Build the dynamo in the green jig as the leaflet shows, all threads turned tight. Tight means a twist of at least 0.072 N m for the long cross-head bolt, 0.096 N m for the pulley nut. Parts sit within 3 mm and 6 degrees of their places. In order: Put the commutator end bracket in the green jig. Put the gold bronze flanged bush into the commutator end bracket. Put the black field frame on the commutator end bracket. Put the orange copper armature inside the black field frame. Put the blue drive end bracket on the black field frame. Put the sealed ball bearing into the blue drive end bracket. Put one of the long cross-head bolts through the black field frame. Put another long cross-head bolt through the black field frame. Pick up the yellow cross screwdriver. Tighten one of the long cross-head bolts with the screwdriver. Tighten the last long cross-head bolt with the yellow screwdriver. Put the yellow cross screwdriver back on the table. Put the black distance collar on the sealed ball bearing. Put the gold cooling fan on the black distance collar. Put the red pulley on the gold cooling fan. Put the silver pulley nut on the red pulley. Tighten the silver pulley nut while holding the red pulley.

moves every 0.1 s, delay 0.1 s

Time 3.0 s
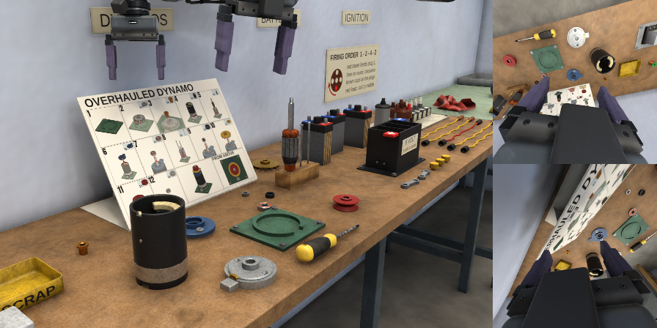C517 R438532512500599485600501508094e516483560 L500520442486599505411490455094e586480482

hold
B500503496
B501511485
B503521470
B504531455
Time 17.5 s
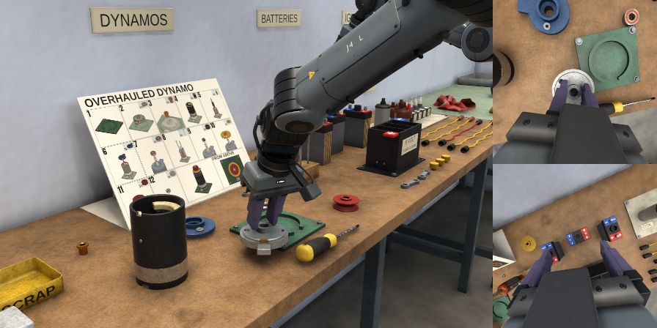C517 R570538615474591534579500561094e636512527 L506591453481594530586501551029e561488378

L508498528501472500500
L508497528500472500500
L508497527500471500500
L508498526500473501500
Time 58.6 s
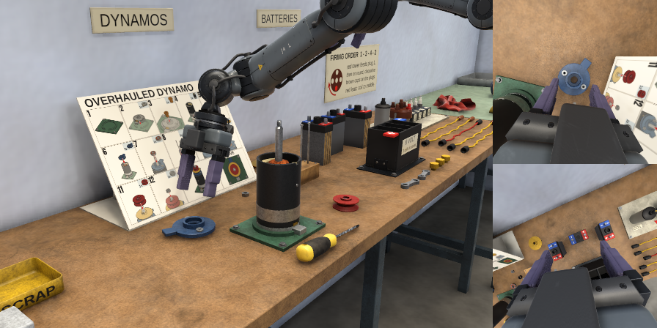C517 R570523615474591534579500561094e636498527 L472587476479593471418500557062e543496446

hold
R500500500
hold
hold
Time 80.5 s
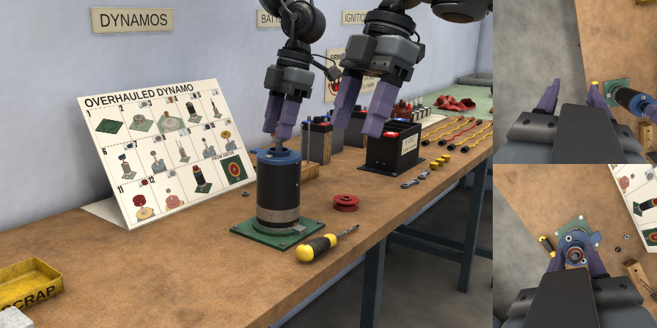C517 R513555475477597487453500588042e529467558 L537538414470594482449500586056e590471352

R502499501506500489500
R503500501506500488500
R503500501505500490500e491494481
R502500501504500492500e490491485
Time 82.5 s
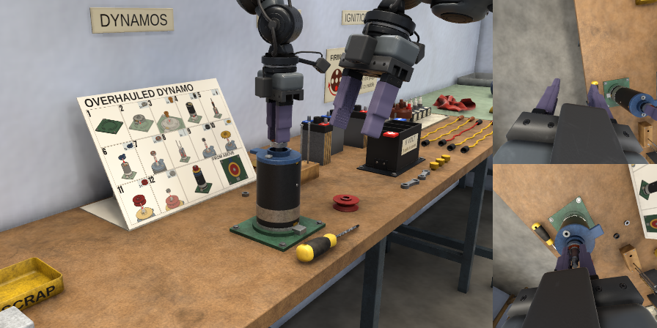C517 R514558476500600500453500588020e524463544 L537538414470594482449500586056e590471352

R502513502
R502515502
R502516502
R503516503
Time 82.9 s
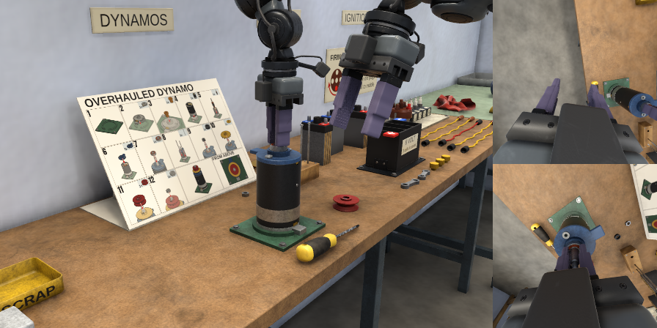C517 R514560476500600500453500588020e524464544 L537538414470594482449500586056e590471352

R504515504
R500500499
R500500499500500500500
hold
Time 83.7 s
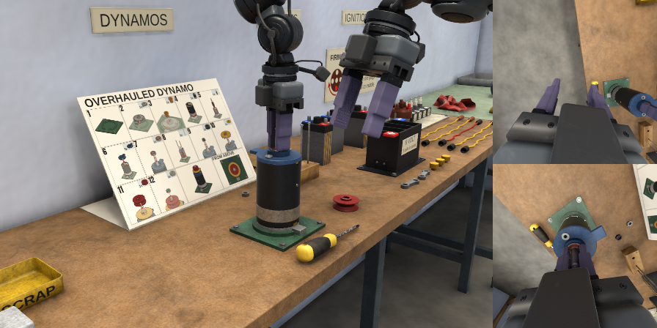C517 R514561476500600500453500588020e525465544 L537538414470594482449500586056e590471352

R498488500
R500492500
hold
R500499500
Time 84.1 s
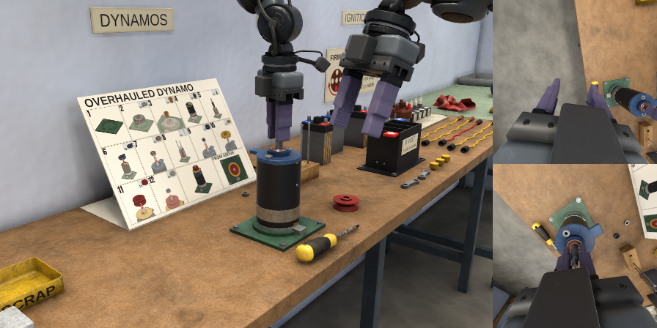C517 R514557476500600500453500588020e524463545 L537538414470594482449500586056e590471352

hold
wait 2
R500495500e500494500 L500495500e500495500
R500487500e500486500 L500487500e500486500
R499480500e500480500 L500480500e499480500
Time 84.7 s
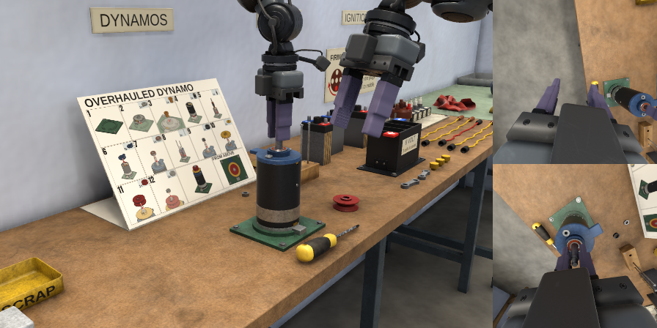C517 R514555476500600500453500588020e524460545 L537536414470594482449500586056e589468351

R500478500e500478500 L500478500e499478499
R501480500e500479500 L500480500e501480500
R500487500e501485500 L500486500e502486502
R500495500 Le502494502
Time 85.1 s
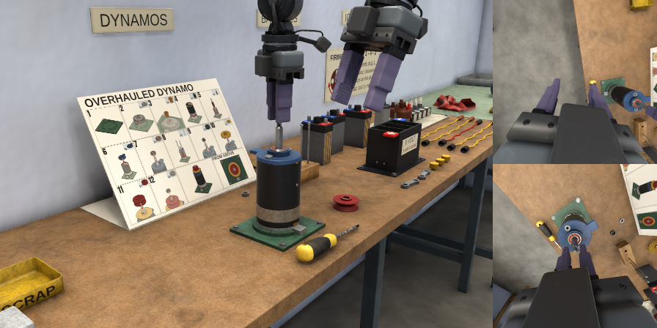C517 R514547476500600500453500588020e523453545 L537528414470594482449500586056e589461351

hold
hold
hold
hold
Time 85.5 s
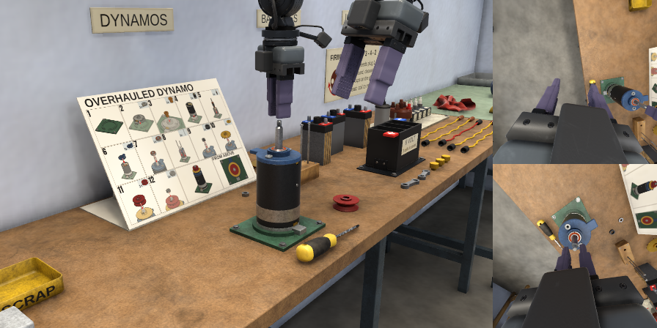C517 R514546476500600500453500588020e524452545 L537527414470594482449500586056e590460352

R503497509499504502507
R507493520498509504500
R511490533498514505500
R513488540498518506500
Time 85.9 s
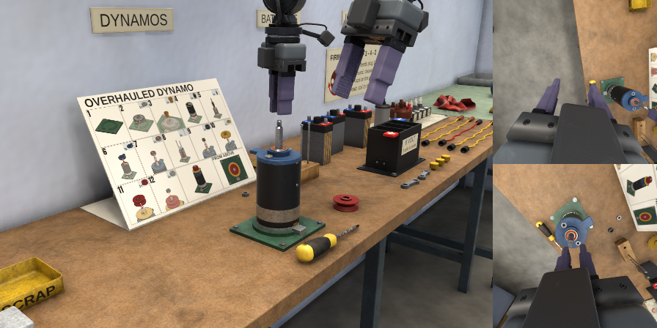C517 R516543482496600498462500592027e526452556 L537527414470594482449500586056e590460352

R516488545498520507500e517496551
R516489547499520508500
R515491548499521508500
R516495548500521508500
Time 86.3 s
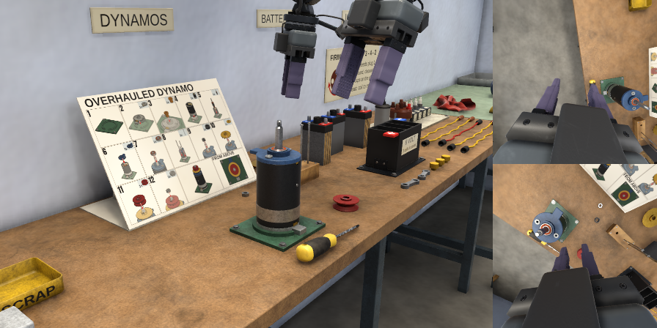C517 R522538502484599499491500600027e535450578 L537527414470594482449500586056e590460351

R517499549501521508500
R517502549501521508500
R517507549502521508500e541493538
R516512548503520508500e545493536
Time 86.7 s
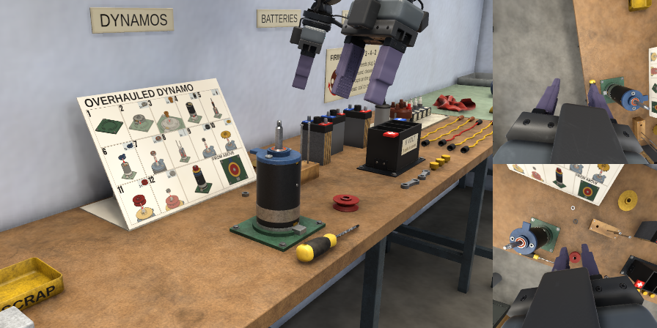C517 R529538524473596506524500597027e551447595 L537527414470594482449500586056e590460352

R516516547503520508500
R515518546503519507500
R512525538503515506500
R508531526502511504500e490498497
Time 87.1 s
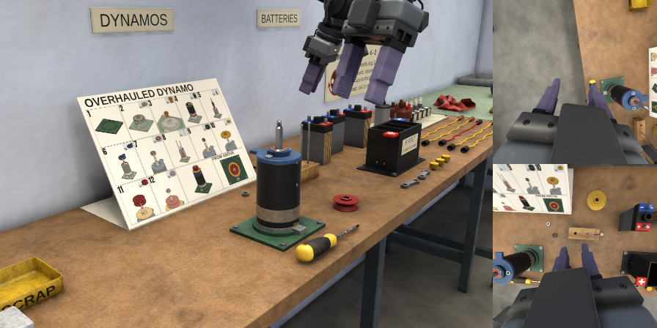C517 R536546545467592520551500586027e560442605 L537527414470594482449500586056e590460352

R503527513501506503500e488505491
R500520504e492507492
R501514501e496506494
R500508500500500500500e498504496
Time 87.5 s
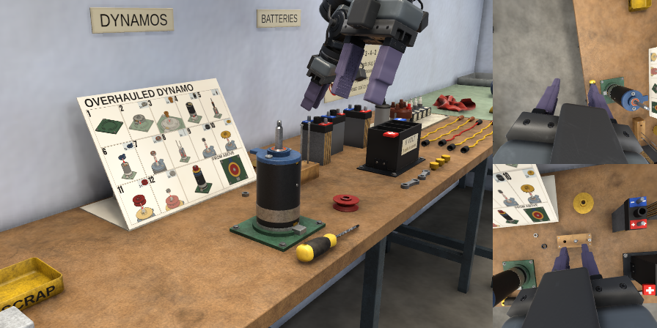C517 R538557550465591524558500582027e556444602 L537527414470594482449500586056e589460351

R500503500e499502498
Re499501499
hold
hold
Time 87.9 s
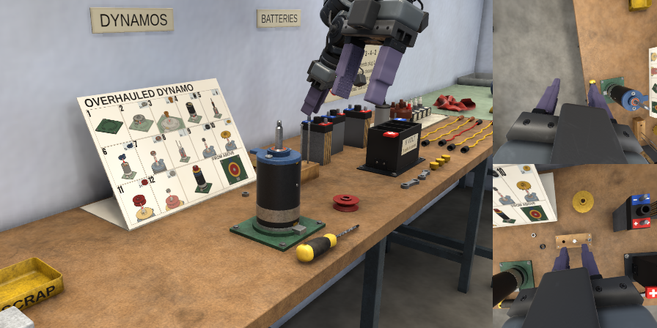C517 R538558550465590525558500582027e556445601 L537527414470594482449500586056e589460351

R494508504
R488516509
R487517509
R490515507500500500473
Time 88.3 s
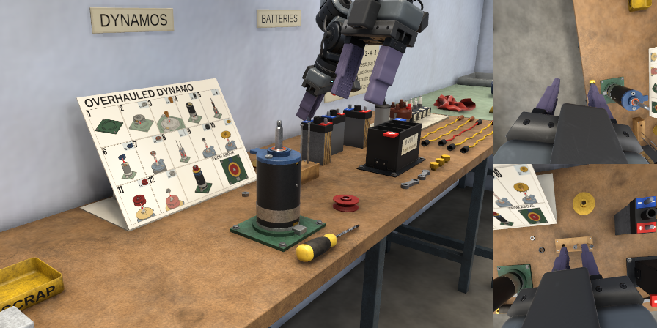C517 R534563553465590525558500582027e556446600 L537527414470594482449500586056e589460352

R494511505
R496506503
R498503501
hold
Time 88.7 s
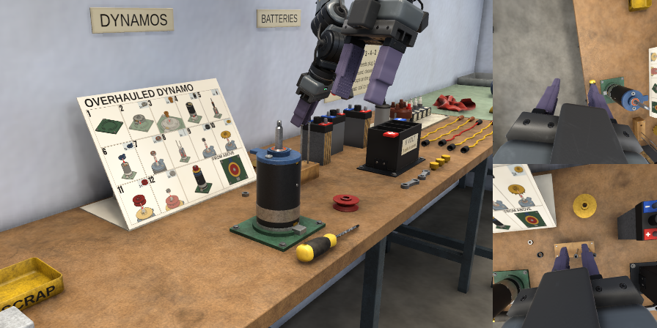C517 R532567554465590525558500582017e555447599 L537527414470594482449500586056e589460351

hold
hold
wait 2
R500490500
R500480500e502488509
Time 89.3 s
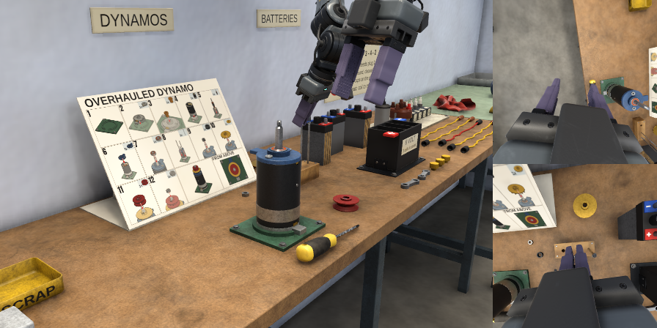C517 R532567554465590525558500582008e555447599 L537527414470594482449500586056e589460352

R500475501e503485511
R500473500e506486512
R499469496500498500500e507486512
R497466489500495500500e505487510
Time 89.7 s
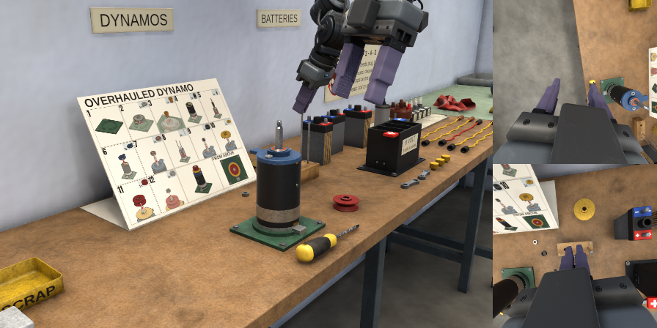C517 R532557554465590524558500582008e557442603 L537527414470594482449500586056e590460352

R493469472500487500500e495493501
R489475457500479500500e484499492
R488479449500475500500e478503487
R488480449500475500500e478505485
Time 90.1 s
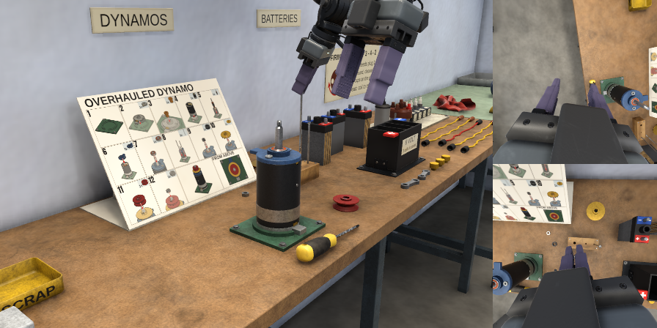C517 R528542540460591515536500593008e552439602 L537527414470594482449500586056e590460352

R489479449500475500500e479506483
R489479449500475500500e480507481
R489480449500475500500e479509478
R489480449500475500500e477508476
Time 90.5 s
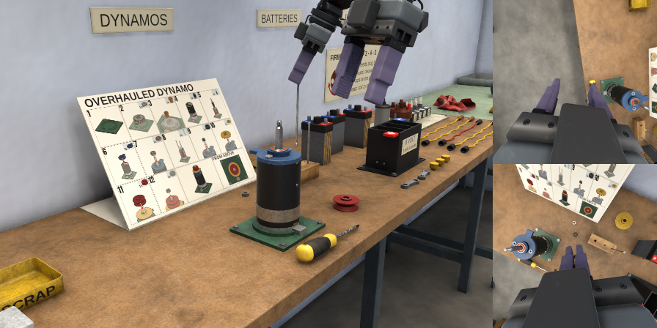C517 R524534520457590501503500600008e546441596 L537527414470594482449500586056e590460352

R489479448500475500500e475506473
R490479449500475500500e474502471
R490480452500476500500e474499470
R491483456500478500500e476497472
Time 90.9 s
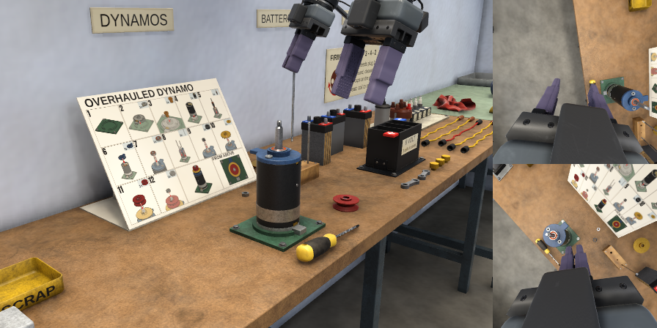C517 R520525497460590485465500594008e535443584 L537527414470594482449500586056e590460352

R494489465500483500500e482496478
R496495477500489500500
R498502489500494500500
R499505496
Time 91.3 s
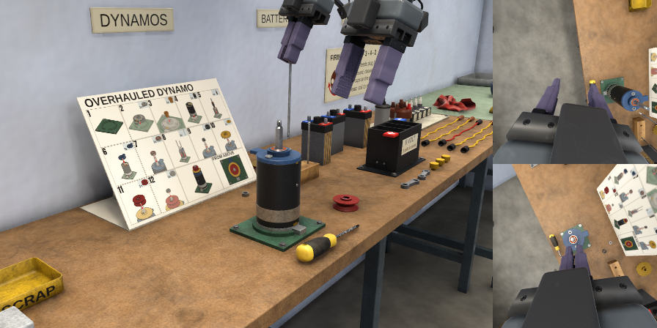C517 R517520481465590475441500581008e527442574 L537527414470594482449500586056e590460352

hold
R500501500
hold
hold
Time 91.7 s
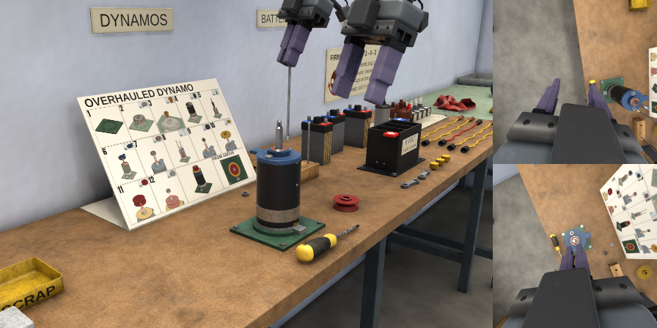C517 R517521481466590474440500580008e527443574 L537527414470594482449500586056e590460352

R500506500
R499512500499500499500
R500512500
R500508501
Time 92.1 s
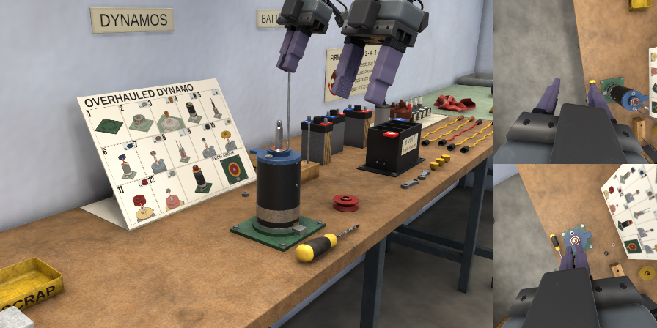C517 R517524481466590474440501580008e528443574 L537527414470594482449500586056e590460352

hold
hold
hold
R500511500
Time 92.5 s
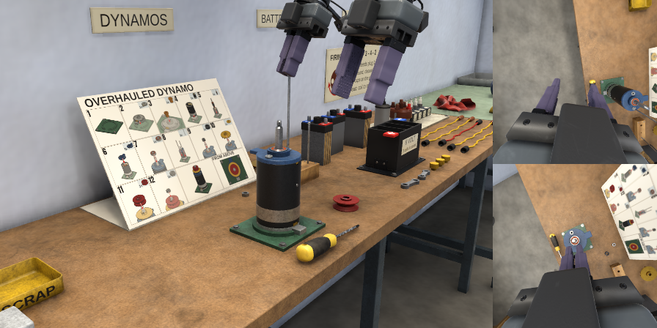C517 R517526481466590474440501580008e529444575 L537527414470594482449500586056e590460352

R500523500
R501533499e502508496
R501537499e501509493
R500531500
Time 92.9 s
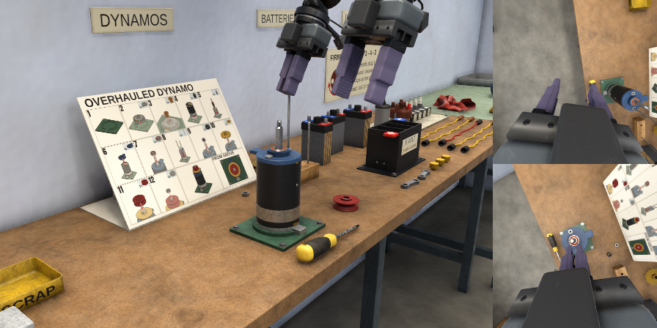C517 R517539481466590474440501580008e530448573 L537527414470594482449500586056e589460351

R500523501
R500515500
R500508500
R500503501
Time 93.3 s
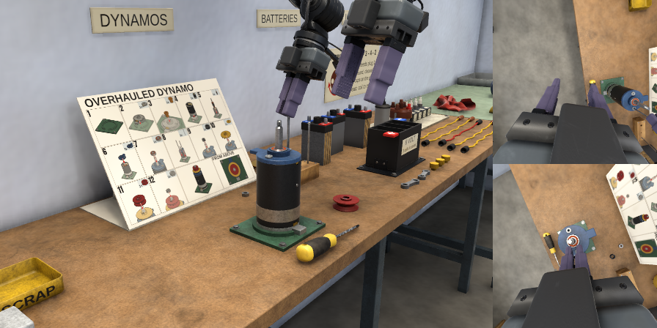C517 R517546481466590474440501580008e531450571 L537527414470594482449500586056e589460351

hold
R500500500
hold
R500501500
R500509500
R500517500
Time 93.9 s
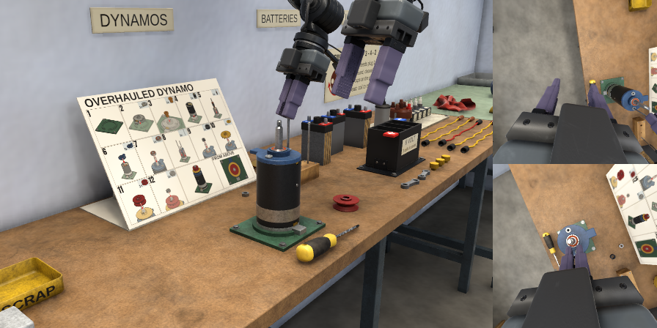C517 R517547481466590474440501580008e532451571 L537527414470594482449500586056e589460351

R501523500e500506490
R501526500
R500522500
R501515500
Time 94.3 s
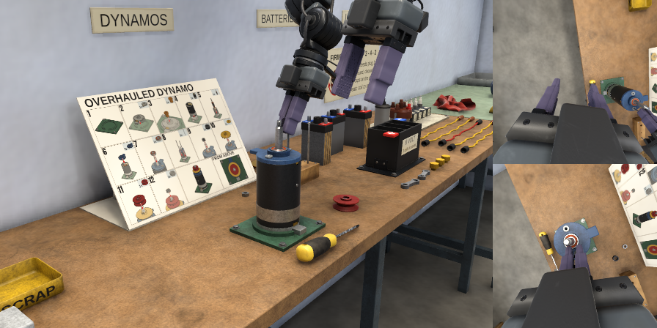C517 R517556481466590474440501580008e532453568 L537527414470594482449500586056e590460352

R500510500
R500507500
hold
hold
